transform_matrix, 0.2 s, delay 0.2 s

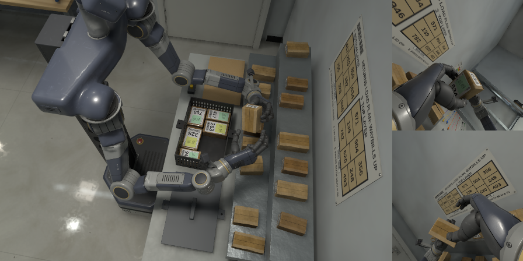R 551 -128 373, 18 98 -7, 91 -14 39, 75, tips 15 2 124, 24 92 125, 6 91 125, -10 41 66, -21 39 59. L 561 -29 330, -39 -89 25, -89 29 -37, 56, tips 15 -12 124, 24 -82 125, 6 -82 125, -10 -42 56, -22 -42 51. Base. Camera 448 -649 1312, -8 47 -88, 98 18 0
right matrix: -0.375 0.910 0.179 0.551 0.132 -0.139 0.982 -0.128 0.918 0.392 -0.068 0.373; gripper: 0.075; thumb: 0.015 0.002 0.124; index: 0.024 0.092 0.125; middle: 0.006 0.091 0.125; ring: -0.010 0.041 0.066; little: -0.021 0.039 0.059
left matrix: -0.254 -0.886 -0.389 0.561 0.363 0.285 -0.887 -0.029 0.897 -0.366 0.249 0.330; gripper: 0.056; thumb: 0.015 -0.012 0.124; index: 0.024 -0.082 0.125; middle: 0.006 -0.082 0.125; ring: -0.010 -0.042 0.056; little: -0.022 -0.042 0.051
base: 0.000 0.000 0.000

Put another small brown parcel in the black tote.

right matrix: -0.533 0.836 0.134 0.572 0.305 0.043 0.951 -0.130 0.789 0.548 -0.278 0.360; middle: 0.006 0.092 0.125; ring: -0.010 0.040 0.065
left matrix: -0.443 -0.762 -0.472 0.540 0.204 0.428 -0.881 -0.035 0.873 -0.486 -0.035 0.309; gripper: 0.041; thumb: 0.015 -0.023 0.123; index: 0.024 -0.076 0.125; middle: 0.006 -0.076 0.124; ring: -0.010 -0.041 0.057
